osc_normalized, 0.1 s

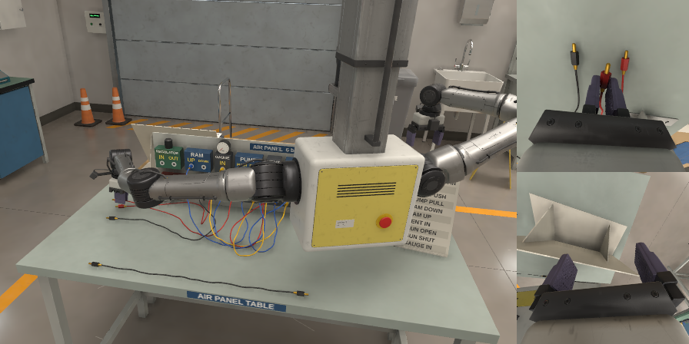R 327 -402 328, 0 0 -100, 0 -100 0, 94. L 486 721 65, 3 11 -99, 96 -28 0, 13. Base. Camera -921 420 828, 89 -15 -43, -15 -99 3

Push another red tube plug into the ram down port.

[0.000, 0.000, 0.000, 0.000, 0.000, 0.000, -1.00, -0.035, -0.077, 0.081, 0.000, -0.002, -0.112, 1.00, 0.000, 0.000, 0.000]
